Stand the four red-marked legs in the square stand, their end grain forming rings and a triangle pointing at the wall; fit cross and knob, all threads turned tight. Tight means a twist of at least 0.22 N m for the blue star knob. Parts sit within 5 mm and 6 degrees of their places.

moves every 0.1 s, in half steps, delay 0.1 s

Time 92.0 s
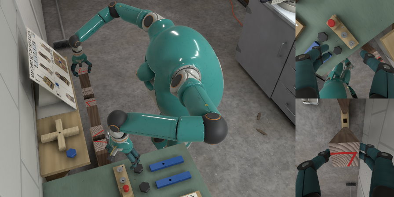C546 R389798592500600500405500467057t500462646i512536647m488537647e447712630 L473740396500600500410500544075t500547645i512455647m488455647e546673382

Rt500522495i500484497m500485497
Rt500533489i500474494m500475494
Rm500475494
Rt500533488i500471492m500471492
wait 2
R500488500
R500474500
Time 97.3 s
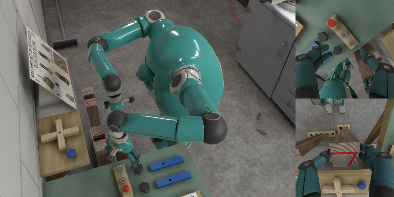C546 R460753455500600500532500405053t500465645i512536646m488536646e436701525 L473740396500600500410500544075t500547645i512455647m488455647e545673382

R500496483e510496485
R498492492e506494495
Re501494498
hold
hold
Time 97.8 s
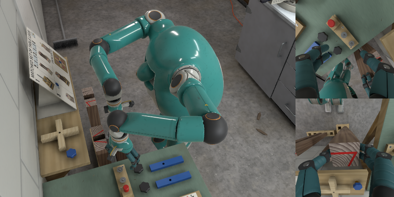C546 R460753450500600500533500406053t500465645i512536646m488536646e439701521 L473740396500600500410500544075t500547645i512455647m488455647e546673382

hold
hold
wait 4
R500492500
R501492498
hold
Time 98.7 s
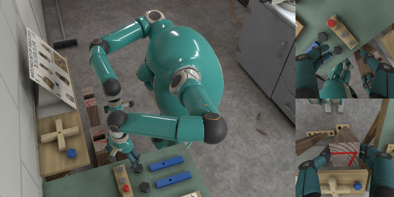C546 R460754451500600500533500406053t500465645i512536646m488536646e438701521 L473740396500600500410500544075t500547645i512455647m488455647e546673382

R501492498
R501496498
R500500500
R500504500
R500506500
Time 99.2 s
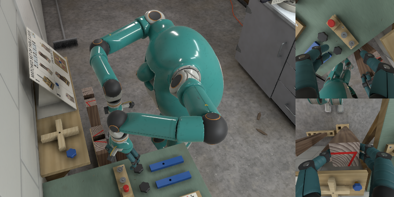C546 R460755450500600500533500406053t500465645i512536646m488536646e439702521 L473740396500600500410500544075t500547645i512455647m488455647e546673382

R500506500
R499504502
hold
R502494501
hold
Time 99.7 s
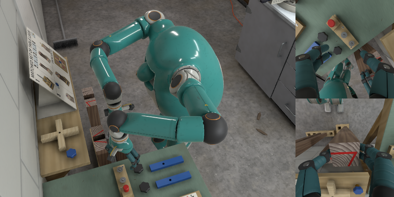C546 R460758450500600500533500406053t500465645i512536646m488536646e439704521 L473740396500600500410500544075t500547645i512455647m488455647e546673382

hold
R501508503
R501528503
R501546503
R501556503
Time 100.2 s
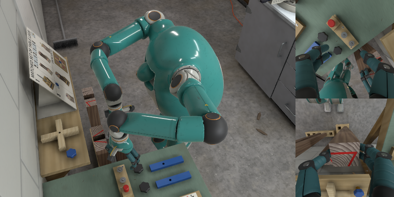C546 R460762450500600500533500406053t500465645i512536646m488536646e439706521 L473740396500600500410500544075t500547645i512455647m488455647e546673382

R501560503
R502560501e506530502
R502558501e508526498
R502552501e510526500
R502536501e507520500
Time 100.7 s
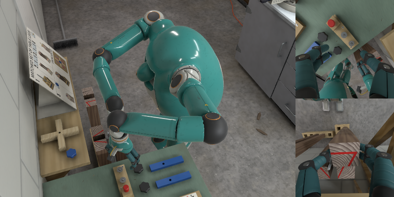C546 R460780451500600500533500406053t500465645i512536646m488536646e440716522 L473740396500600500410500544075t500547645i512455647m488455647e546673382

R502518501e504510498
R502504501e501502498
Re501500498
hold
hold
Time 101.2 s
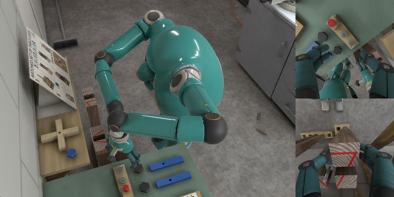C546 R460786451500600500533500406053t500465645i512536646m488536646e442719522 L473740396500600500410500544075t500547645i512455647m488455647e546673382

R500492500
hold
hold
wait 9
R500498500t500527492i500476494m500477495
R500508500t500511498i500491499m500491499
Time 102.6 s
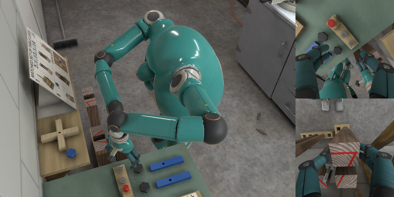C546 R460786451500600500533500406053t500465645i512536646m488536646e441719522 L473740396500600500410500544075t500547645i512455647m488455647e546673382

Rt500499500i500501500m500501500
Rt500498500i500502500m500502500
Rt500498500i500503500m500503500
R499500502t500497500i500504500m500504500
R499478502t500490500i500508500m500508500
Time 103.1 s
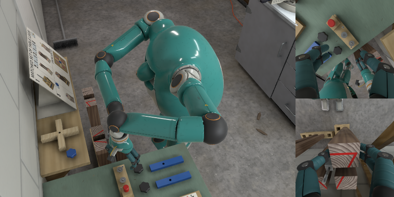C546 R460787451500600500533500406059t500462645i512538646m488538646e442719522 L473740396500600500410500544075t500547645i512455647m488455647e545673382

R499454502t500491500
R495426511t500494500i500504500m500504500
R488408525500492500500t500499500
R465438558500470500500
R445480588502448501500
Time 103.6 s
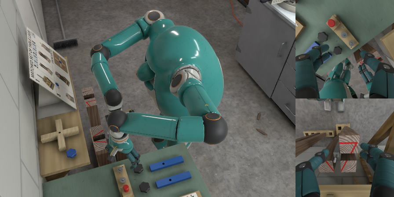C546 R458770455500600499538500408074t500453645i512545646m488545646e438712525 L473740396500600500410500544075t500547645i512455647m488455647e546673382

R435510603503438499500e443496601
R435518603501436498500e451496607
R433520605501434498500
R435520603501434498500
R435522603501434498500
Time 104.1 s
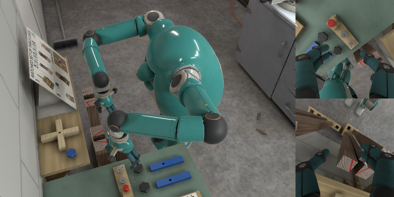C546 R441772484500600499584500445074t500453645i512545646m488545646e424710553 L473740396500600500410500544075t500547645i512455647m488455647e546673382

R433520605503434499500
R433520605502432501500
R435520603500432500500
R436520601501434498500
R436526594501438498500
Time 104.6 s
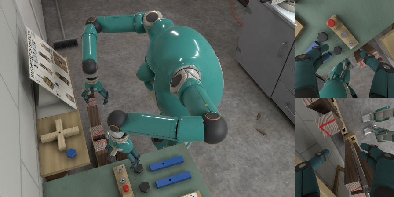C546 R423778513500600499600501505074t500453645i512545646m488545646e423709584 L473740396500600500410500544075t500547645i512455647m488455647e546673382

R447546563500456500500e512504550
R463564526500478500500e507520512
R479562505
R493552500502498501500
R498542499
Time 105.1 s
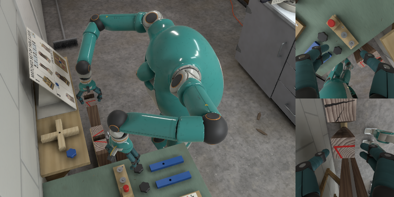C546 R413792524500600500595500532074t500453645i512545646m488545646e426712595 L473740396500600500410500544075t500547645i512455647m488455647e546673382

R500534500
R501518498
R501506498
hold
hold
R496500502t500505500i500496500m500496500
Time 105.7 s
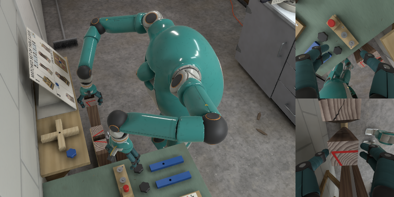C546 R413798524500600500595500532074t500453645i512545646m488545646e426716593 L473740396500600500410500544075t500547645i512455647m488455647e546673382

R493500503t500513500i500488500m500488500
Ri500488500m500488500
Rt500511500i500489500m500489500
Rt500508499i500495499m500495499
Rt500521495i500486497m500486497
Rt500533489i500476494m500476494
Ri500475494m500475494
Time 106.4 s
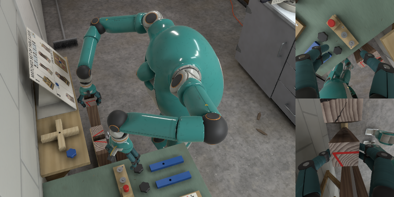C546 R412798525500600500595500532054t500464645i512536646m488536646e426716594 L473740396500600500410500544075t500547645i512455647m488455647e546673382

Rt500534488i500472493m500472493
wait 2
R500486500
R500472500
R497448498
R499426497
R501404498
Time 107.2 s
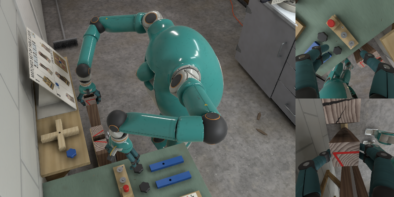C546 R412794525500600500595500532053t500465645i512536647m488536647e426714595 L472740396500600500410500544075t500547645i512455647m488455647e546673382

R500396500
R498400499
R498408499e499450504
R501416498e499454504
R501422498e501460503
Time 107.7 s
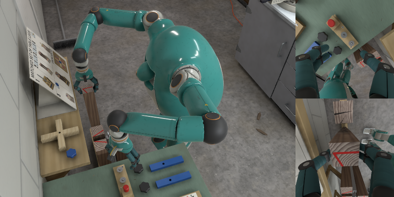C546 R412770525500600500595500532053t500465645i512535647m488535647e425701597 L472740396500600500410500544075t500547645i512455647m488455647e546673382

R506434495500506500500e499468497
R515440489500514500500e500470493
R522452486500522500500e498476489
R526458484500528500500e497478486
R531468480500532500500e496484481
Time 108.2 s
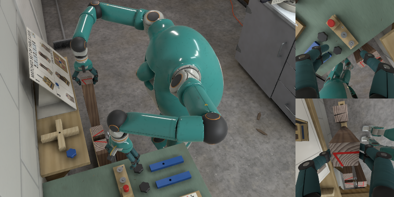C546 R415753522499600500597501523053t500465645i512535647m488536647e425693596 L472740396500600500410500544075t500547645i512455647m488455647e546673382

R535470473499536502500e497484476
R541478465500542500500e494486467
R545482458500544500500e492488456
R548488451500546500500e490492447
R548490443500548500500e492492437
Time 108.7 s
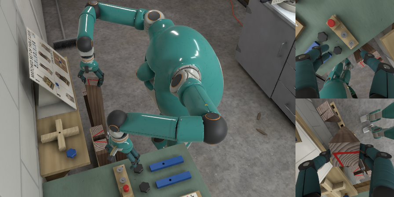C546 R425749514500600500599500486053t500465645i512536647m488536647e424690588 L473740396500600500410500544075t500547645i512455647m488455647e545673382

R550492437500550500500e495494429
R551494436499550502500e499492427
R551500436499550502500e500494425
R548500436500550500500e503496425
R544500436500548500500e507498425
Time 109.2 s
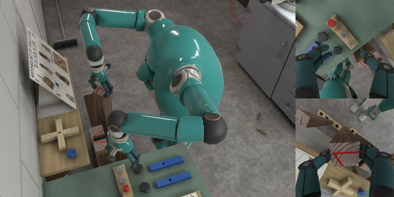C546 R438749497500600500582500443053t500465645i512536647m488536647e422689569 L473740396500600500410500544075t500547645i512455647m488455647e545673382

R541500436499546502500e512496429
R539502439499544502500e515498432
R533500445499540502500e516498438
R527500453500534500500e517498446
R523500460500530500500e516498455
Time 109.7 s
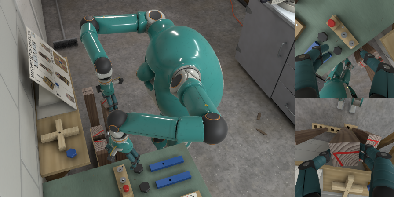C546 R449751479500600500551500414053t500465645i512536647m488536647e425690549 L473740396500600500410500544075t500547645i512455647m488455647e545673382

R519498472499524502500e513496467
R517498482500518500500e509498477
R508494491e506496487
Re503496495
R502492501502500501500
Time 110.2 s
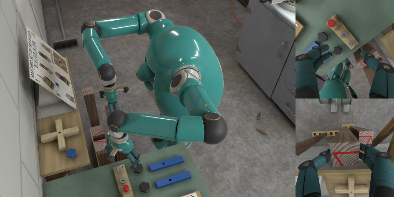C546 R453753472500600500533500406053t500465645i512536647m488536647e427690542 L473740396500600500410500544075t500547645i512455647m488455647e546673382

hold
hold
hold
hold
hold
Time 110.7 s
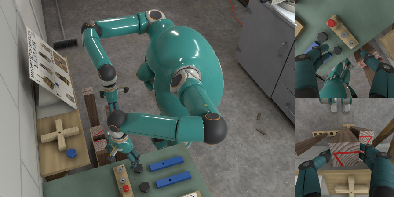C546 R453753472500600501533501405053t500465645i512536647m488536647e428690541 L473740396500600500410500544075t500547645i512455647m488455647e546673382

hold
hold
R500492500
hold
hold
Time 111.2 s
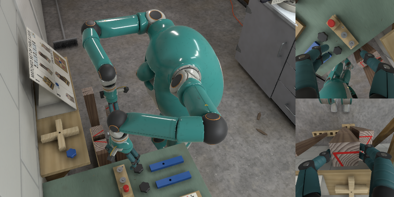C546 R453753472500600501533501406053t500465645i512536647m488536647e428690541 L473740396500600500410500544075t500547645i512455647m488455647e546673382

R505492493
R507492486500502500500
R507490483
R506490485
R505496489499500502500
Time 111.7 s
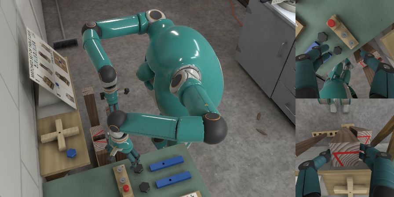C546 R454753469500600501532501405053t500465645i512536647m488536647e429690539 L473740396500600500410500544075t500547645i512455647m488455647e546673382

R503500492
R501504496
R498506499
R499506502
R500504500
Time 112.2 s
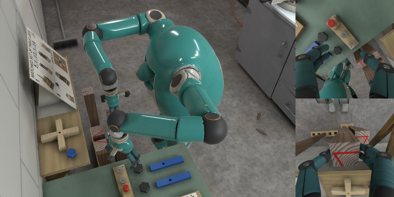C546 R454755467500600500532500405053t500465645i512536647m488536647e429692537 L473740396500600500410500544075t500547645i512455647m488455647e546673382

hold
R502494501
hold
hold
R499508509
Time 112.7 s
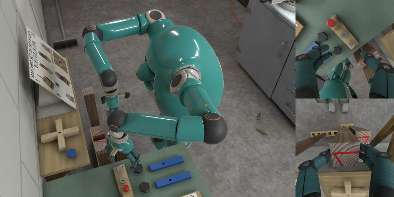C546 R454757467500600500532500405053t500465645i512536647m488536647e429693537 L473740396500600500410500544075t500547645i512455647m488455647e546673382

R496526517
R493544522e492522516
R494552520e493526514
R498560513e497532508
R501562506e501536498
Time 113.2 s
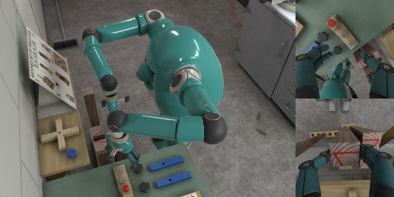C546 R453770472500600500532500405053t500465645i512536647m488536647e428698540 L473740396500600500410500544075t500547645i512455647m488455647e546673382

R502558501e505534493
R502554501e505532493
R500536500e506520495
R500520500e505510496
R500504500e502500497
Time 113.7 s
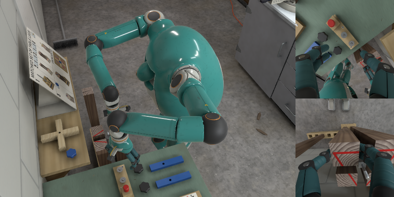C546 R453785472500600500532500405053t500465645i512536647m488536647e428708540 L473740396500600500410500544075t500547645i512455647m488455647e546673382

Re499498497
hold
hold
R500492500
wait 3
R500496500t500529491i500476494m500476494 L489500509500494500500
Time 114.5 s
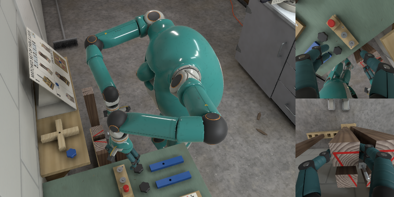C546 R453786472500600500532500405053t500465645i512536647m488536647e428709540 L473740396500600500410500544075t500547645i512455647m488455647e546673382

R500504500t500513497i500490498m500490498 L476502517500484500500
Rt500499500i500501500m500501500 L459504528500476500500
Rt500498500i500502500m500502500 L445506538500468500500
Rt500497500i500503500m500503500 L435508543500462500500
R502498501t500497500i500504500m500504500 L428508548500458500500
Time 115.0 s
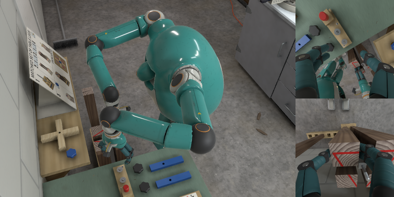C546 R453786472500600500532500405058t500463645i512537647m488537647e429709540 L464741402500600500404500528075t500547645i512455647m488455647e535683378

R502478501t500491500i500508500m500508500 L426508551500454500500
R499456502 L425506553500454500500
R495428507m500504500 L426506551500454500500
R493412517t500498500 L427508550500456500500
R483418542500498500500 L426508551500456500500
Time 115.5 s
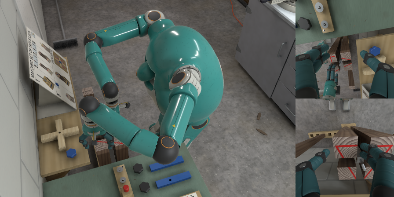C546 R453777473499600500532501405074t500454645i512545647m488545647e427704541 L444743416501600500401501486075t500547645i512455647m488455647e508698380

R470438569e475456575 L426508551500454500500
R461462589501500498500e475466594 L426508551499454502500e424506540
R457478599 L425508550499456502500e430488542
R456486600 L426508551502456501500e431490548
R456486600 L425504550501456503500
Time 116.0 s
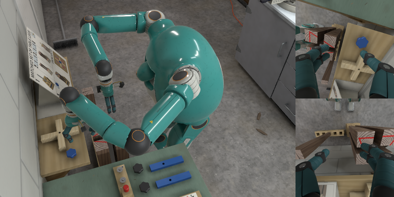C546 R445762492500600500532500405075t500453645i512546647m488545647e422693562 L424746431501600500416501446075t500547645i512455647m488455647e485701392

R458488600 L427508550499456502500
R456488600 L427508550500456500500
R456486596 L436506544500462500500
R462488588 L448504537499468502500
R471490567 L461504525499476502500
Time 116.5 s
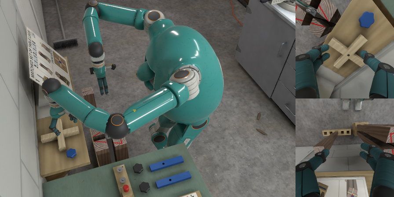C546 R433758520500600500532500405075t500453645i512546647m488545647e425690593 L404747445501600500445501417075t500547645i512455647m488455647e468701408

R481494545 L474502516501484503500
R491496520 L487502508
hold
R500500500
hold
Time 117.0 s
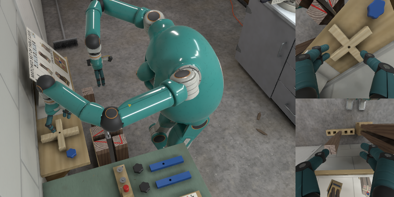C546 R429756531499600500533500405075t500453645i512546647m488545647e429689605 L398748449500600500456500410075t500547645i512455647m488455647e464701415

hold
hold
hold
R498500499
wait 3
L493518495t500497500i500502500m500502500
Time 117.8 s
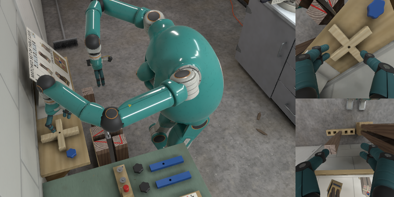C546 R429757531499600501533501405075t500453645i512546647m488545647e429689605 L398748449500600500456500410075t500547645i512455647m488455647e464701415

L486536493t500489500i500508500m500508500
L485552494t500496500i500503500m500503500
L488554497t500488499i500510499m500510499
L495548497t500504500i500498500m500498500
L500536500
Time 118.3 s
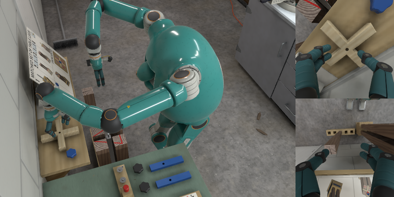C546 R429757531499600501532501405075t500453645i512546647m488545647e429689605 L395758448500600500456500410061t500539645i512460647m488461647e463706416

L500522500t500507500
hold
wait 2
Lt500496500i500504500m500504500
Lt500492500i500506500m500506500
Lt500491499i500507499m500507499
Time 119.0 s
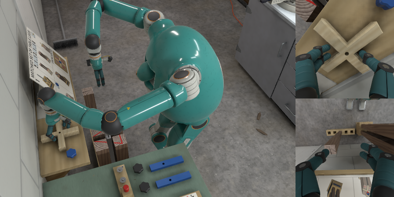C546 R429757531499600500533501405075t500453645i512546647m488545647e429689605 L395763448500600500456500410068t500543645i512458647m488458647e463708417

Lt500498500i500503500m500503500
Lt500495500i500505500
Lt500495500i500504500m500504500
Lt500482496i500514497m500514497
Lt500471490i500523494m500524494
L500496500t500469489i500524494m500525494
L502478501t500471490
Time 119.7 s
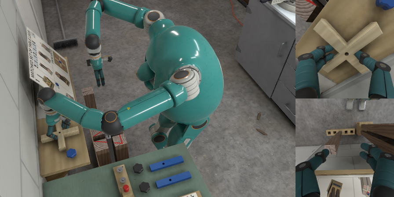C546 R429757531499600501532501405075t500453645i512546647m488545647e429689605 L395763447500600500456500410050t500533645i512466646m488465646e463708416

L506458502t500474492i500522495m500522495
L529454510t500476493i500520496m500520496
L555462518t500478494i500518496m500519496
L575480522t500479495m500518497
L587494525i500517497m500517497
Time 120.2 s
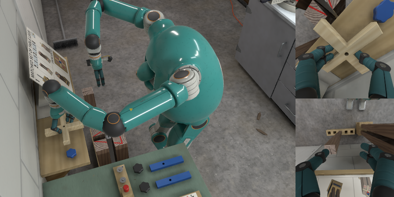C546 R429757531499600500533501405075t500453645i512546647m488545647e429689605 L404754450499600500456500410050t500533645i512466646m488466646e466705412

L590502528t500480495
L589504529i500516497m500516497
L589506529t500480495
L586508527t500481495i500515497m500515497
L575518525
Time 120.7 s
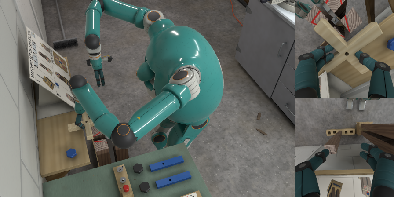C546 R429757531499600500532501405075t500453645i512546647m488545647e429689605 L428755457499600500456499410051t500534645i512466646m488466646e475707401

L563528521
L546530517
L531526511
L515516506
hold
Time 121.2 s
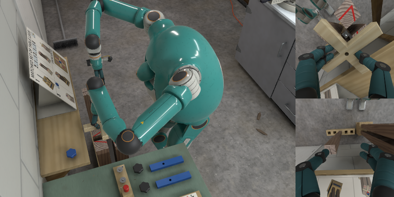C546 R429757531499600500532501405075t500453645i512546647m488545647e429689605 L442762461499600500456500410051t500534645i512466646m488466646e480711397

hold
L511506495
L524516490
L526522486
L521522490
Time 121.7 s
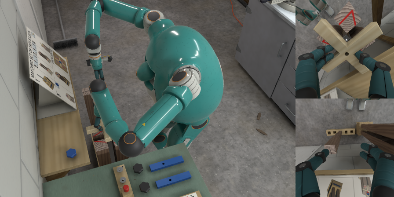C546 R429757531499600500533501405075t500453645i512546647m488545647e429689605 L445765460499600500456500410051t500534645i512466646m488466646e482713396

L511520495
L503518499
L500516500
L500514500
hold
